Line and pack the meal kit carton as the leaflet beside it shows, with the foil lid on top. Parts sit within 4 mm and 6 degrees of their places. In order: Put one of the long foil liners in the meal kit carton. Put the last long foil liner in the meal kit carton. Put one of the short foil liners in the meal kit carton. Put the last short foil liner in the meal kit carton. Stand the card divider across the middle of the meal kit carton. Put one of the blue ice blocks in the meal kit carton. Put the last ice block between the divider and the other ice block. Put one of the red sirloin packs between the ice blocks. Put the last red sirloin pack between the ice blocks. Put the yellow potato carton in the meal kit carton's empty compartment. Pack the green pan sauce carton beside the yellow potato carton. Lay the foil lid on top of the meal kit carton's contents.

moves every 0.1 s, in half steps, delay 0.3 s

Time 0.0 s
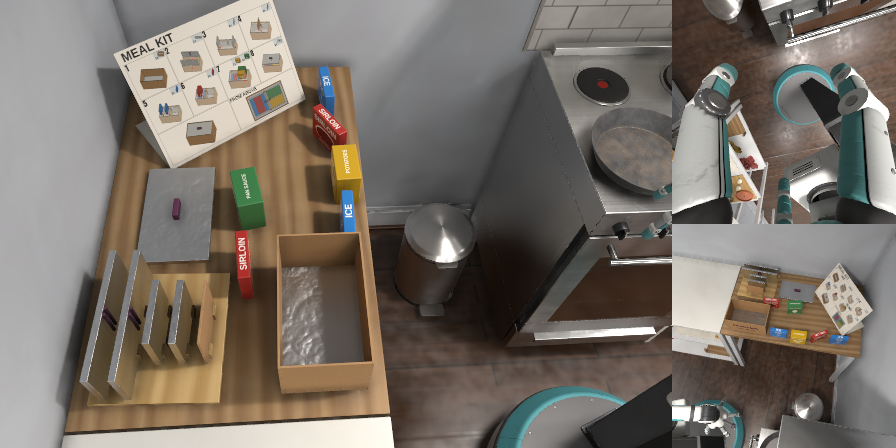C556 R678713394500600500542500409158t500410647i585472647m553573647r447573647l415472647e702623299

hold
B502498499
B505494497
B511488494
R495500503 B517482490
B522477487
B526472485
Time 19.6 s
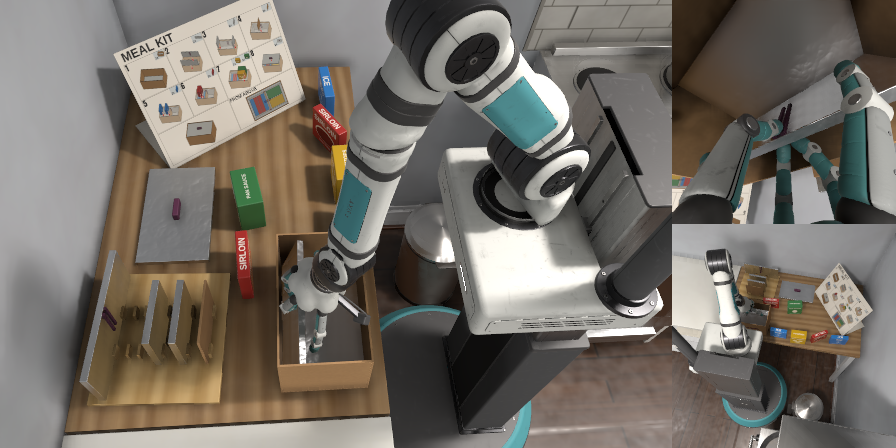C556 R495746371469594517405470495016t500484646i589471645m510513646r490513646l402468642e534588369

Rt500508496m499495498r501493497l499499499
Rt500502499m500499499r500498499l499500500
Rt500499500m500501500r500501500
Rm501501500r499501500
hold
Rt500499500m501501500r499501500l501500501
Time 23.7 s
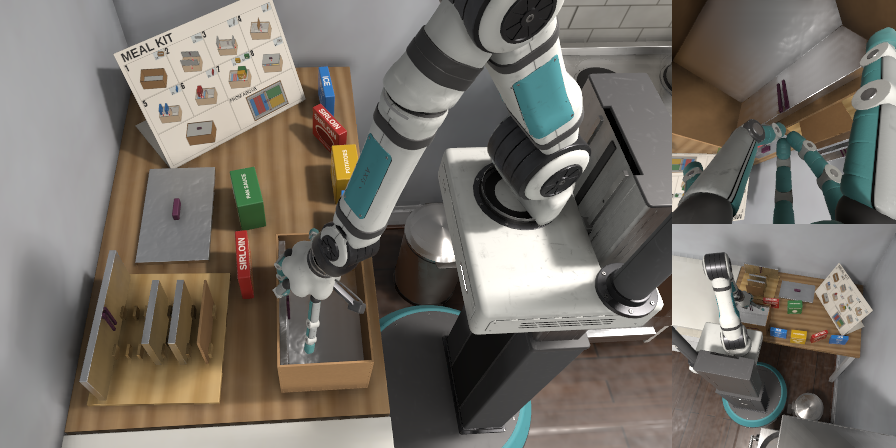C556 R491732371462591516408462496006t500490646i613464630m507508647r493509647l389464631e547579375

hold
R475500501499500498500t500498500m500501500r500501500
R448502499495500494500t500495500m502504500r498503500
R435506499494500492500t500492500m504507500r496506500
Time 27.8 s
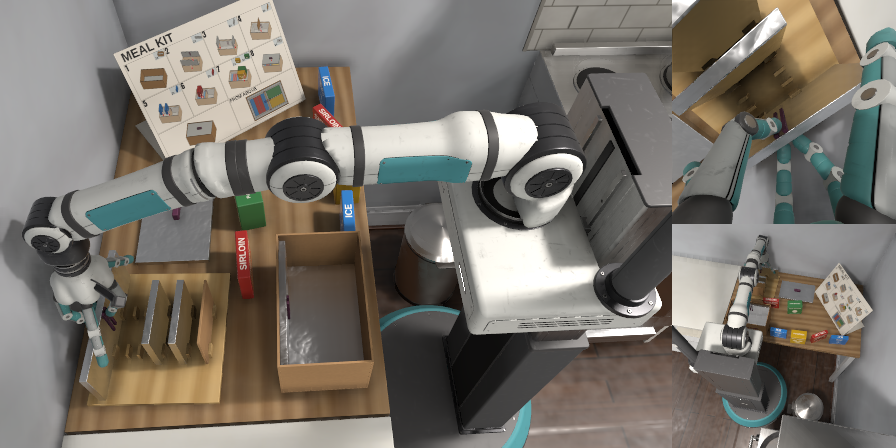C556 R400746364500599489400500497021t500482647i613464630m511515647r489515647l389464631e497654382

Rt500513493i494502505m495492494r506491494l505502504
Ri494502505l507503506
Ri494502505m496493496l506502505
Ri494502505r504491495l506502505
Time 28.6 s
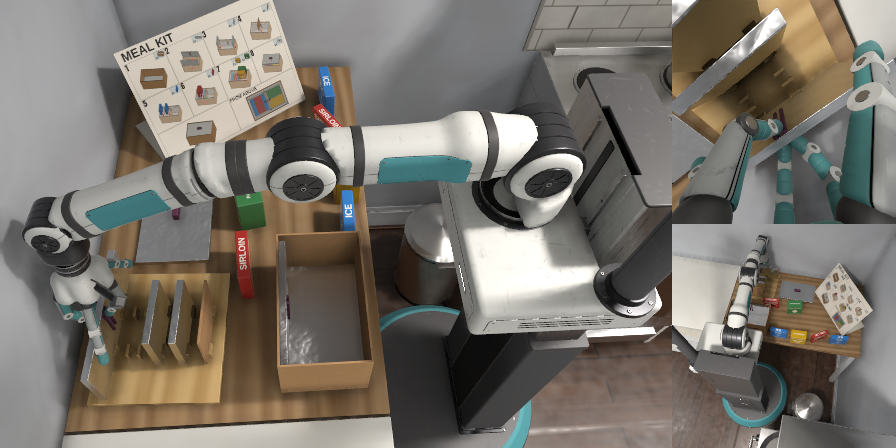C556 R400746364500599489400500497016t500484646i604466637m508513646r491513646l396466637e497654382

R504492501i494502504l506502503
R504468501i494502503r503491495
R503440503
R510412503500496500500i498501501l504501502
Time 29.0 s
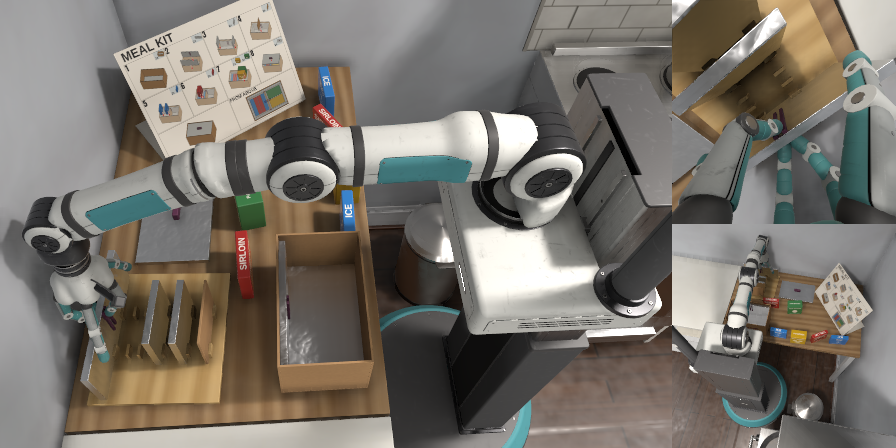C556 R400746364500599489400500497016t500484646i596469642m509513646r491513646l402468641e497654382

R522400504500486500500i498501501l504501502
R543402505500472500500
R563412507500458500500
R579430507500442500500
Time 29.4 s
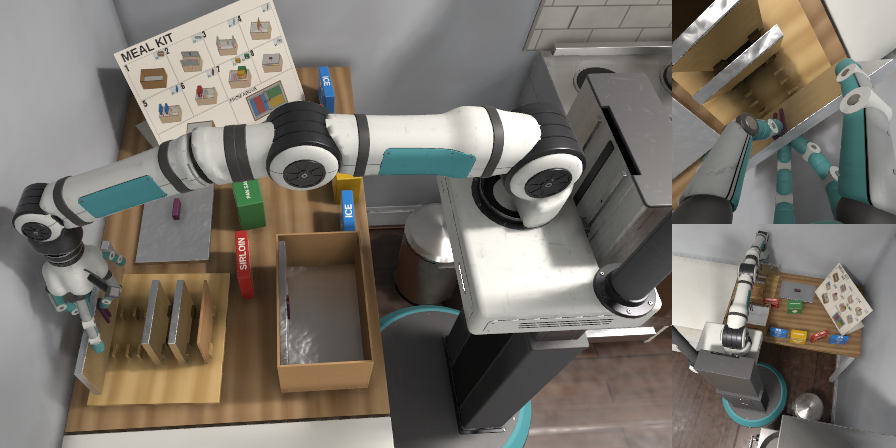C556 R400735364500599489400500496016t500483646i590471645m509513646r491513646l408470644e498644382

R596450508501430498500
R606466507501422498500
R615474508501414498500m498492496r502490495
R620478509501410498500
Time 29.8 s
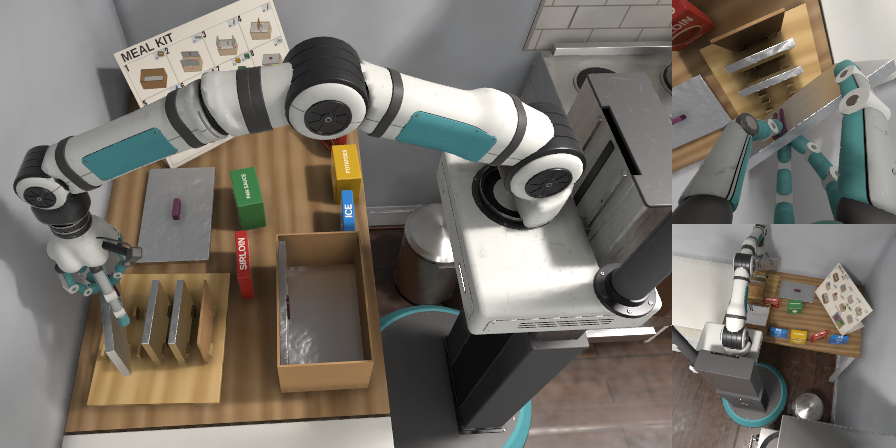C556 R413716365503599490406499465016t500483646i589471645m509513646r491513646l411471645e506618383

R623478508500410500500
R623478508500410500500
R622478510501410498500
R620480509501410498500
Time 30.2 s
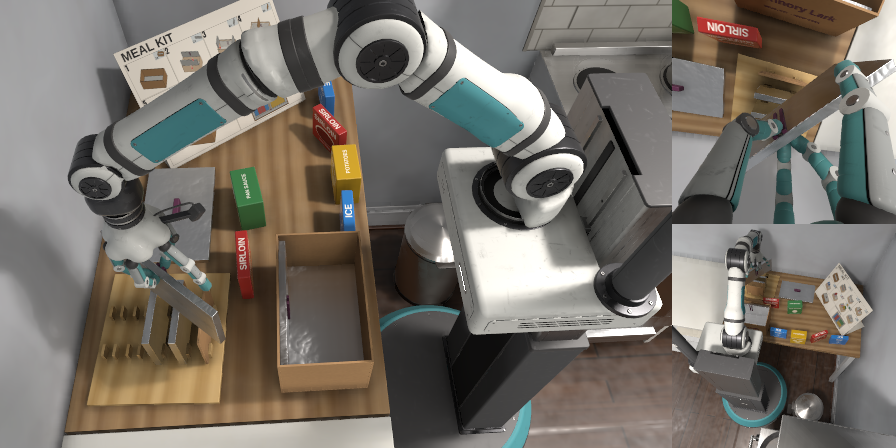C556 R438710367508599494446499416016t500483646i589471645m509513646r491513646l411471645e521597383

R621480507502410499500
R621478507502410499500
R622478510501410498500
R622480510501410498500
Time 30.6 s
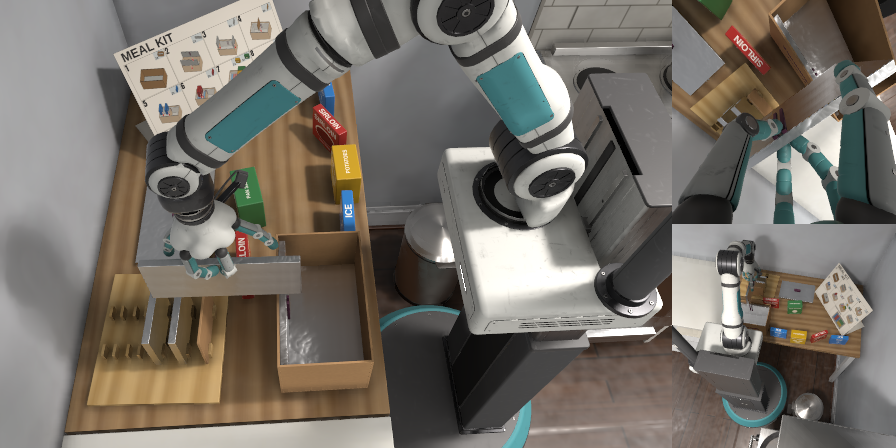C556 R465705369510600500513499401016t500483646i589471645m509513645r491513646l411471645e539582383

R620484509501412498500
R600506507501426498500
R575534506498444499500m499492497
R544546505499466498500
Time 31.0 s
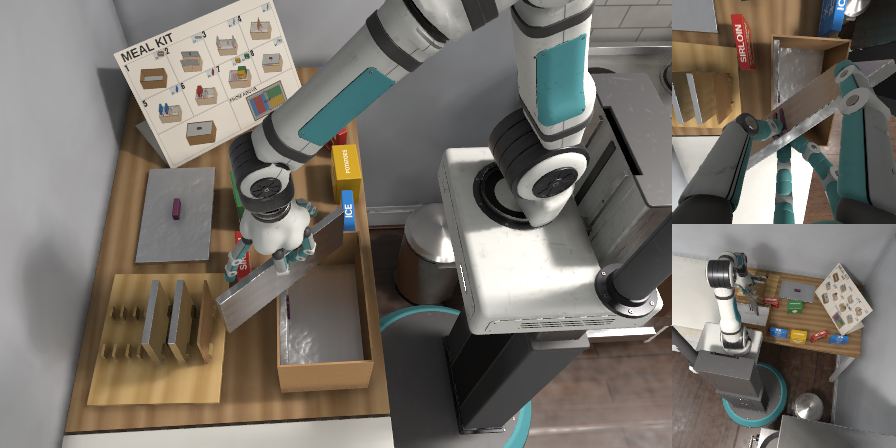C556 R492701371506599508574501432016t500483646i589471645m509513645r491513646l411471645e562572385

R518542503501486498500
R503528503
hold
Rm499492496r501490495
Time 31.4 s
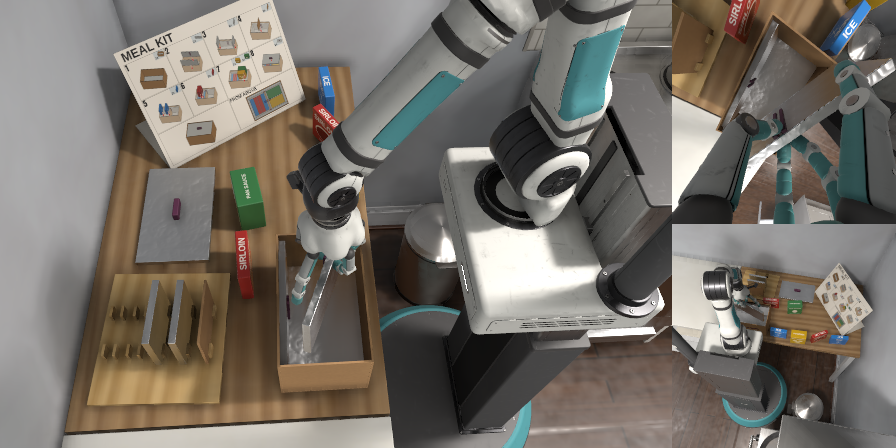C556 R509707372503599510596500471016t500483646i589471645m509512646r491513646l411471645e573570387

hold
hold
hold
hold
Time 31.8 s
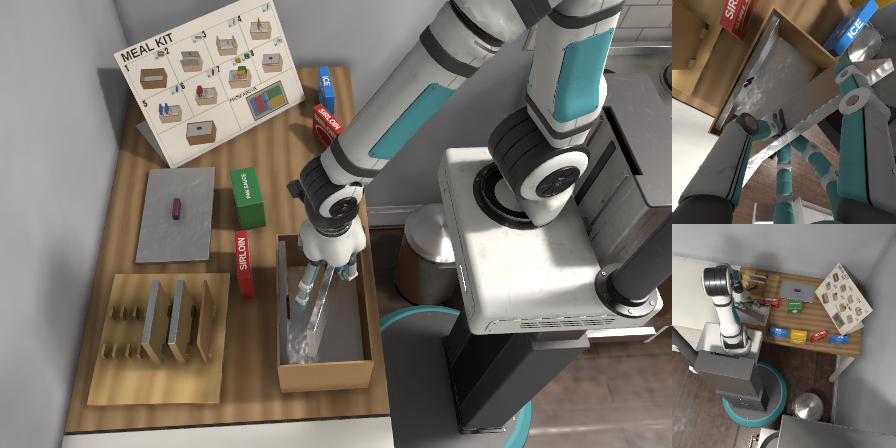C556 R509710372503599510596500472016t500483646i589471645m509512646r491513646l411471645e570570386

hold
hold
R499500502
hold
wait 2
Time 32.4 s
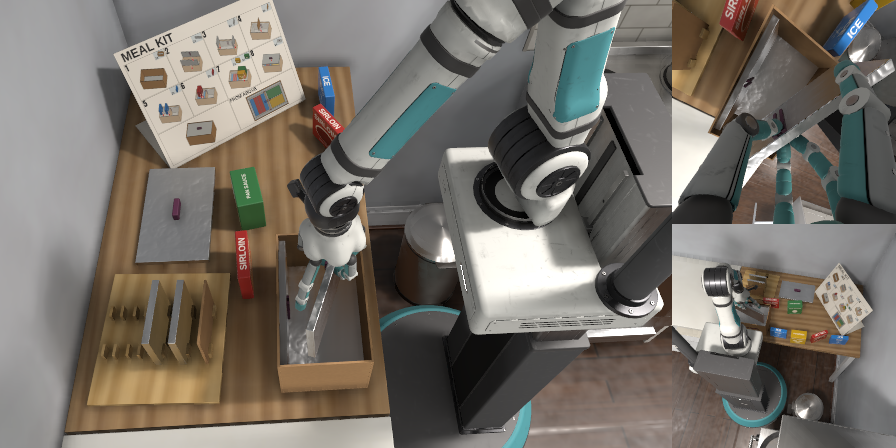C556 R509710372503599510596500472016t500483646i589471645m509512646r491512646l411471645e570570386

R504514501501502504500
R504532501502500507500t500513493r500490496
R506544502501492502500
R506548502501480498500
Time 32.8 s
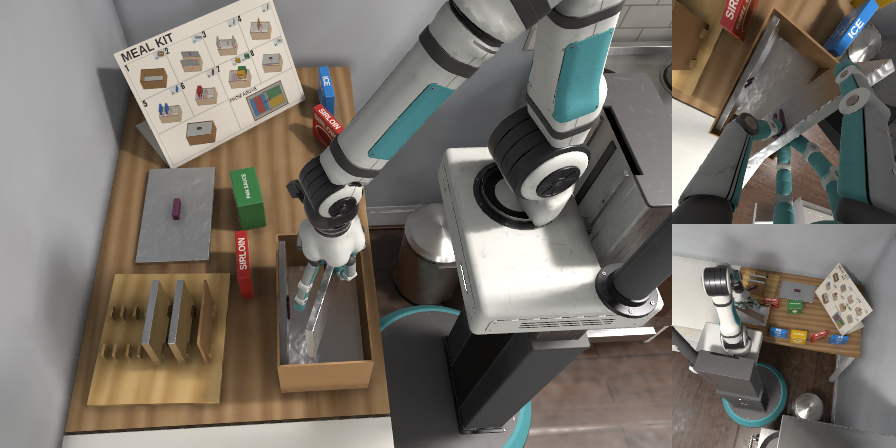C556 R509711372503599510596500472016t500483646i589471645m509512646r491512646l411471645e570570386

R508548502499464496500
R511546503498454493500
R513550504498464487500
R513558504499480481500
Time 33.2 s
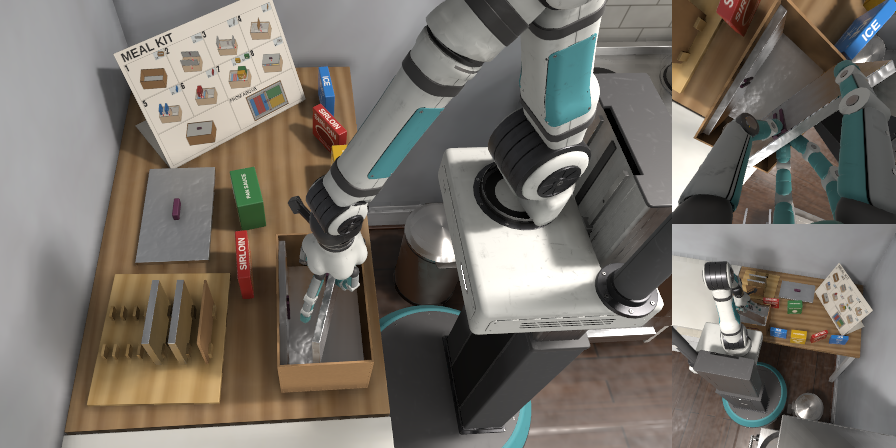C556 R510721372501599511598501482016t500483646i589471645m509512646r490512646l411471645e562572383

R511562503501492477500
R510560503501498477500
R510554503501500477500m500492497
R510548503500502479500
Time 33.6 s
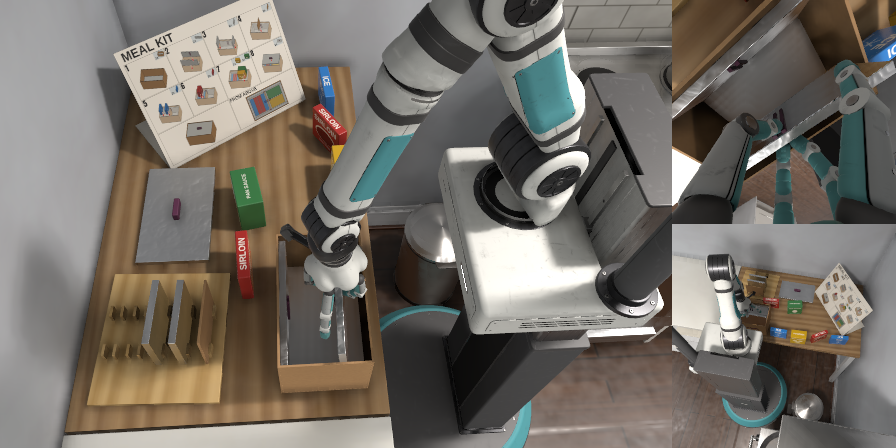C556 R513734372510599512599489505016t500483646i589471645m509512646r490512646l411471645e549578379

R506532502500502487500
R503514503501500496500
R501504502
hold
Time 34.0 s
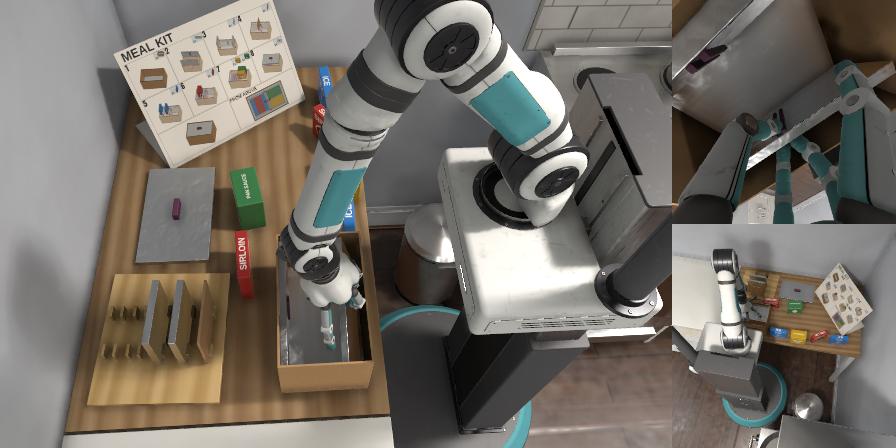C556 R515746372527596512596473505016t500483646i589471645m509512646r490512646l411471645e532589375

hold
Rt500510495m500495498r501493497
Rt500503498m500498499r500498499
Rt500499500m501500500r499500500
Rm501500500r499500500
Rm501501500r499501500
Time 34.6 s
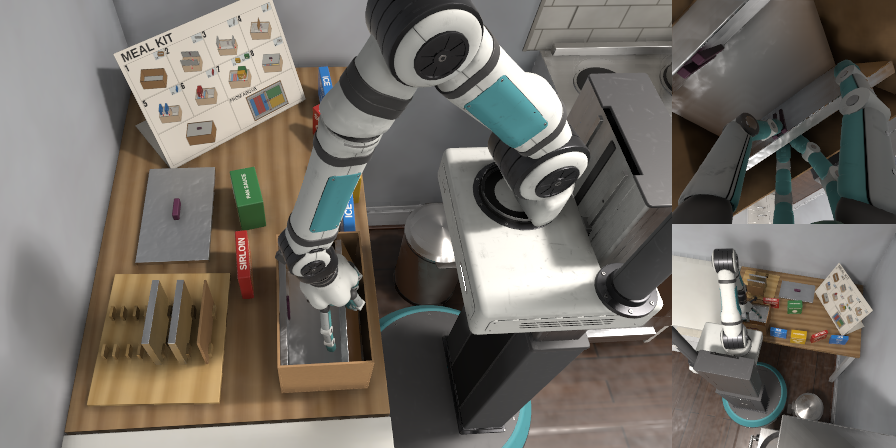C556 R515747372527595513596472505016t500483646i589471645m509513646r490512646l411471645e530591374

Rt500500499m501501500r499501500
Rt500497500m502503500r497503500
Rt500497500m502503500
Rm502502500
Ri512496493m502502500l489496494
R503496503499500498500i517494489r500501500l485495491
R503492503500500485500i518494488l485495490
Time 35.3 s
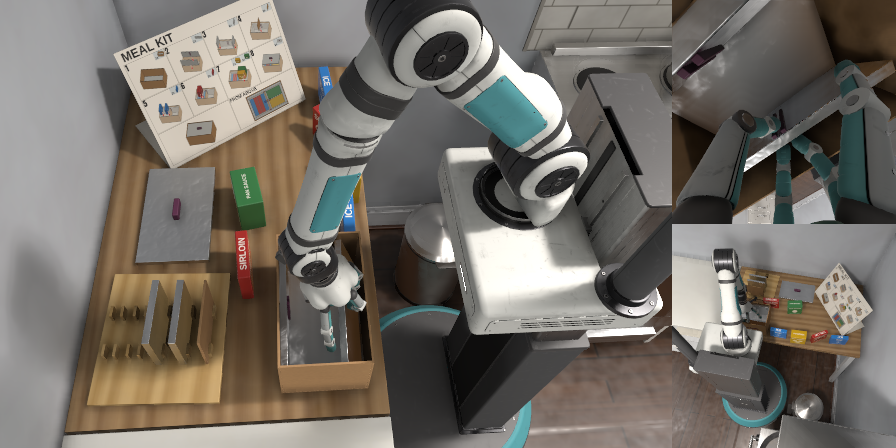C556 R515747372527595513596472505024t500479646i589471645m511515646r488515646l411471645e530591374

R504486501501500475500i513496490m501501501l488496491
R506484502501500477500i508497494r500501501l490497492
R508484502501500484500i505498496
R508490502500500492500l496499496
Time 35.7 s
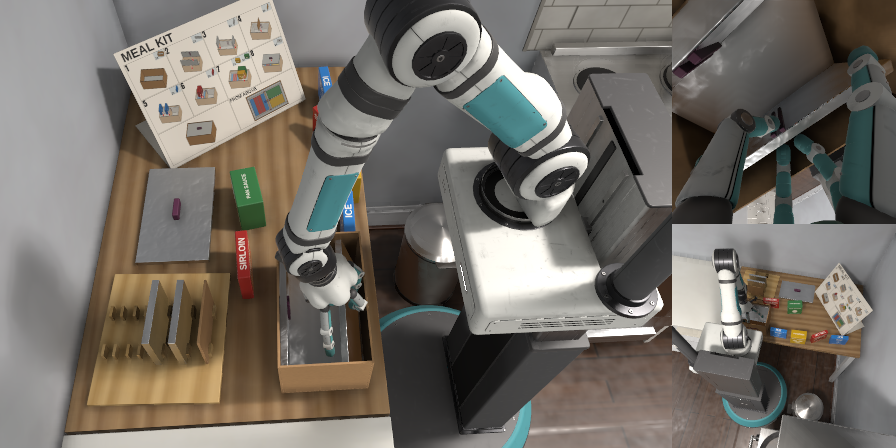C556 R515746372532594513594467505027t500478646i604466637m513517646r487517646l398467638e529591374

Ri501500499
hold
hold
R503496503t500503500m498497500r503496500l499500500
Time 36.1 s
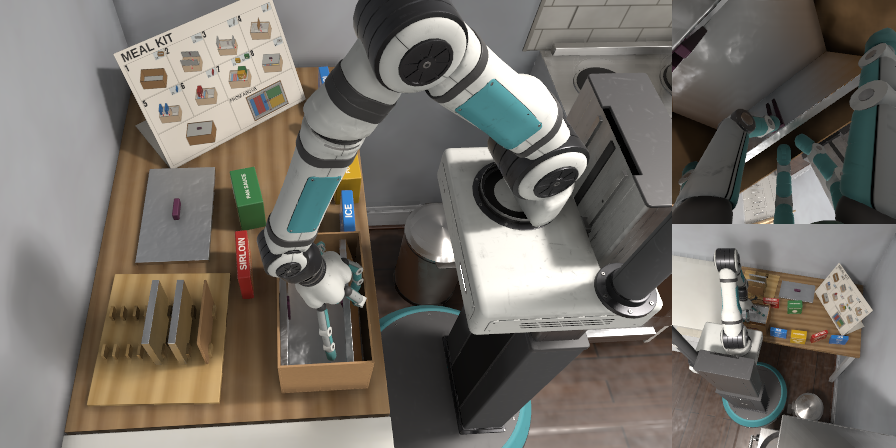C556 R516743372544589514589456505028t500478646i612463630m513518647r487518647l389464630e527593375

R506496502t500507500m496494500r505494500
R508496502t500510500m494492500r504495499
R508496502t500505500m496495499r504495499
R508498502t500505500m496495499r503495499
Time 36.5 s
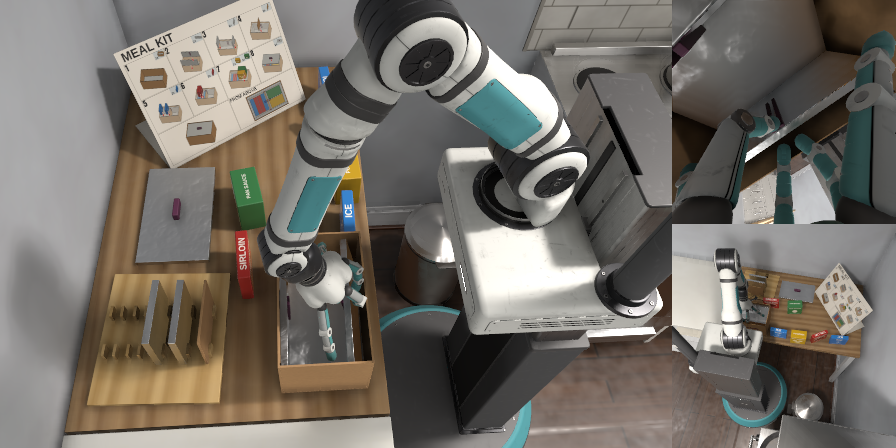C556 R517743372544589514589456505027t500479646i611464631m513518647r487517647l387463629e527593375

R508498502t500502499i502499498m498498499r502497499
R508498502t500505497i500500499m497496498r503495497l502501502
R508498502i499500501l504501503
R508496502t500505498i498501502m497496498r503495498l505501504
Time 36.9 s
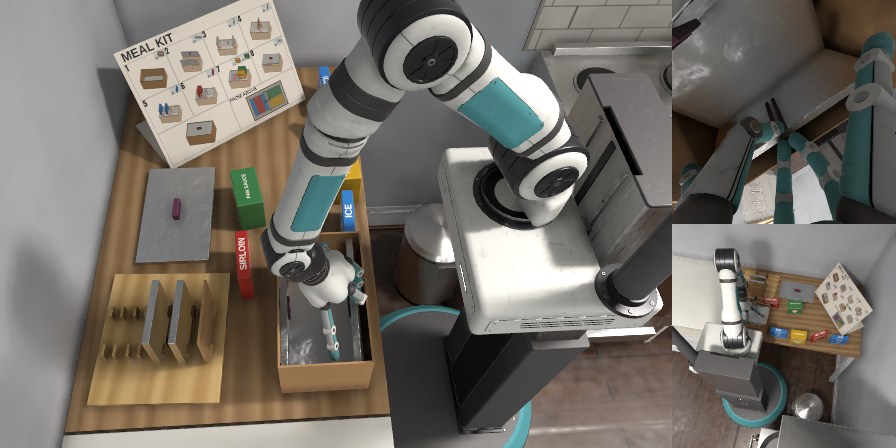C556 R518742372544589514589456505011t500487647i611464631m508511647r492512647l387464629e527592375

R507496504t500504499i498501502m497497498r503496498l505501504
R505496504t500498502i504498496m500502501r501500501l496499497
R504492501t500499501i504498496m498500500r502500500l496499497
R504476501501500504500t500497502m500502502r501501501l496499496
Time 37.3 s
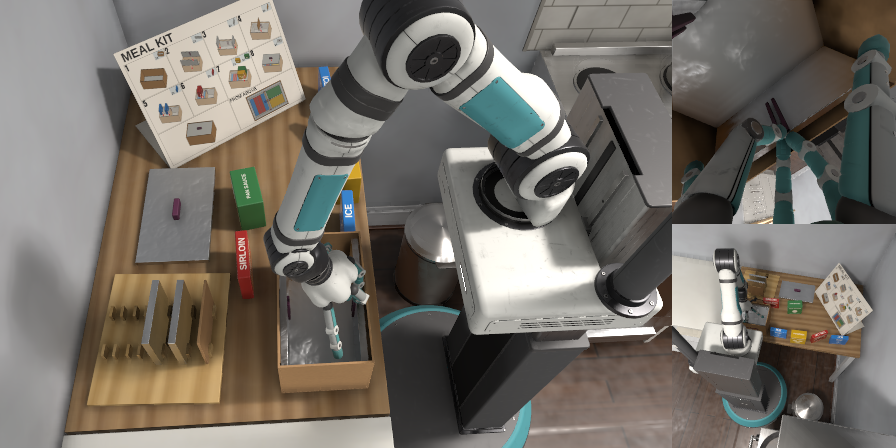C556 R519742372543589514589456505003t500492644i608465633m506507645r493508645l391465632e528592375

R503462503499500510500t500501499m498500499r503498498l499500499
R501450502497500516500t500498501i504499497m499501501r501500500l499499498
R499456502500500515500t500499501l496499496
R499478502i502500498l496499496
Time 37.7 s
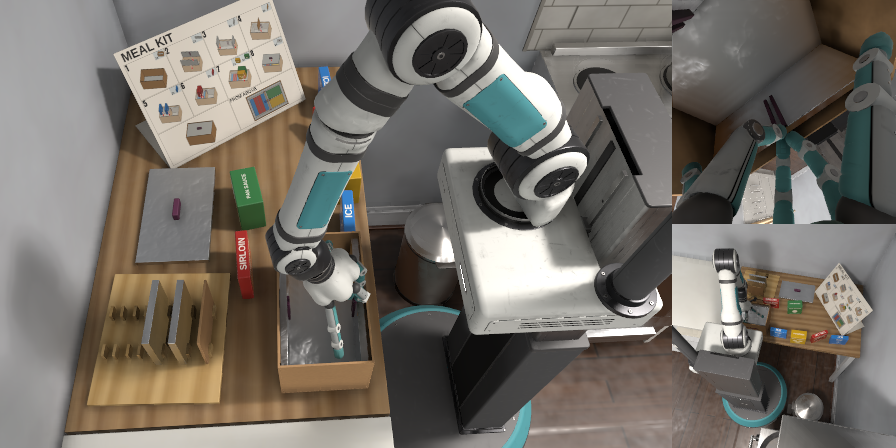C556 R520741372543589514590456504003t500491645i610464632m507507646r493508646l388464630e531589375

Ri501500499r501500500
hold
R493498502499508502500t500498500m501502499r500502499
R470498501499534504500t500494500m503505499r498504499
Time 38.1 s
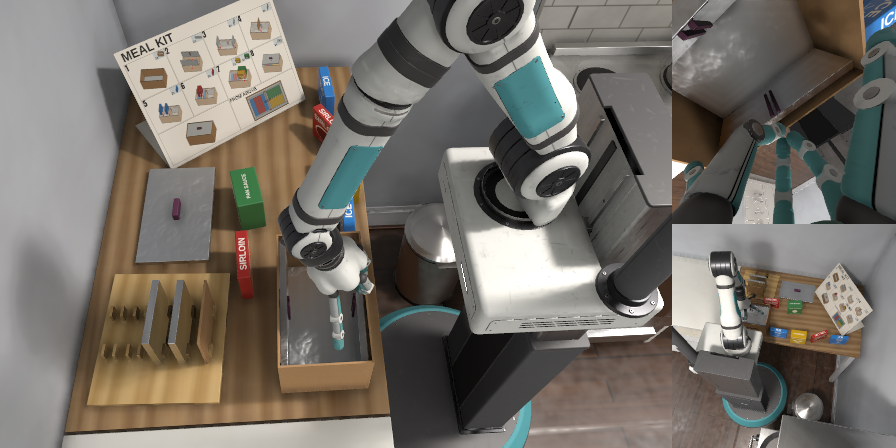C556 R520732372534593513594465505005t500490646i613463629m507508647r493508647l389464631e541582377

R446498500498564508500t500491500m505508500r496507500
R425498500499586510500t500489500m506509500r494509500
R413498499501598511500t500489500m507510500r493510500
R409498495505602512500t500492500m505507500
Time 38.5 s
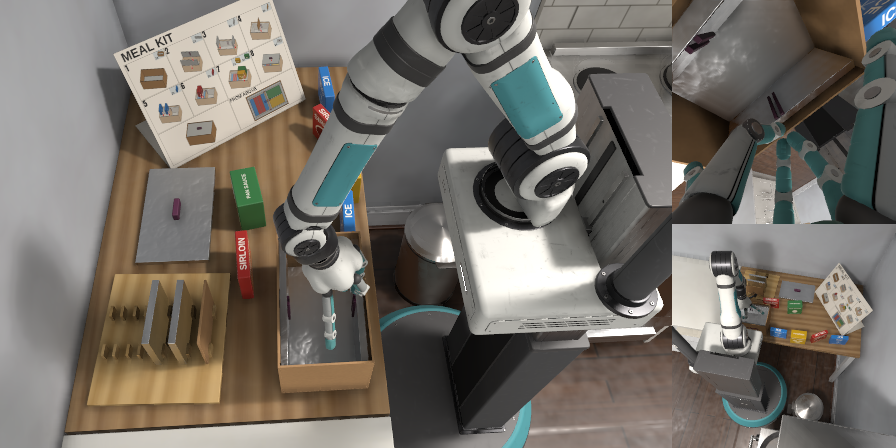C556 R516732372534594509594466494009t500488646i613463629m508509646r492510646l389464631e540582379

R409498495507604512500
R409496495507604511500
R412496494508600509500
R420498495510594507500
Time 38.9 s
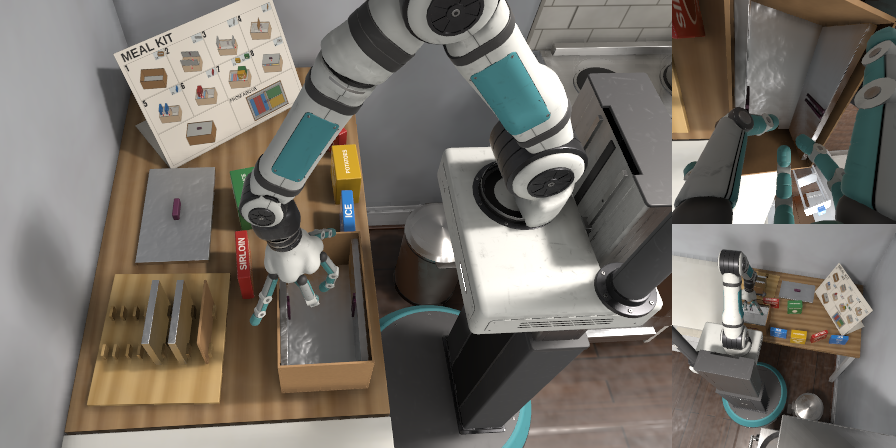C556 R497732370525596488568474432033t500475646i613463629m515520646r486520646l389464631e535585385

R426498494511586505500
R430498496510582503500
R432498496508578500500
R433496494509576498500
